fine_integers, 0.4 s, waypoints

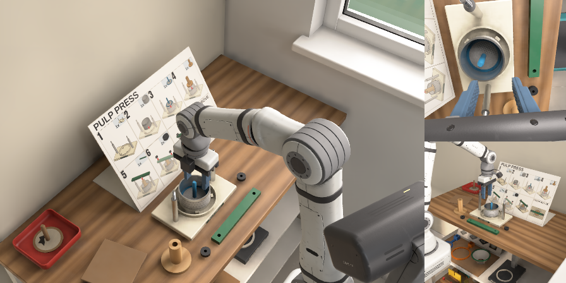R 480 -72 949, -1 0 -100, -100 -3 1, 48. Base. Camera -70 598 2061, 40 -54 -74, -80 -60 1
47995,-7152,94948,22467,-21885,-69,4819,0,0,0

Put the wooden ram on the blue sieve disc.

42674,-237,95514,22462,-21879,-60,4960,15,-5,5
